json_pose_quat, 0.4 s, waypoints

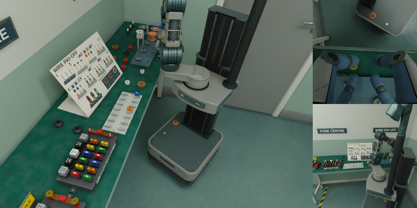R -66 -344 88, 0 0 -100, 96 -28 0, 38, tips 0 -29 157, 29 0 157, 0 28 157, -29 0 157. Base. Camera 1018 439 869, -57 -43 -70, -64 77 5
{"arm": {"position": [-0.066, -0.344, 0.088], "rotation": [0.000, -0.802, -0.598, -0.002], "gripper": 0.038, "thumb": [0.000, -0.029, 0.157], "index": [0.029, 0.000, 0.157], "middle": [0.000, 0.028, 0.157], "ring": [-0.029, 0.000, 0.157]}, "base": [0.000, 0.000, 0.000]}

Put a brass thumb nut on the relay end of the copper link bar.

{"arm": {"position": [-0.080, -0.386, 0.020], "rotation": [0.000, -0.804, -0.594, -0.002], "index": [0.029, 0.000, 0.158], "middle": [0.000, 0.029, 0.158], "ring": [-0.028, 0.000, 0.157]}}
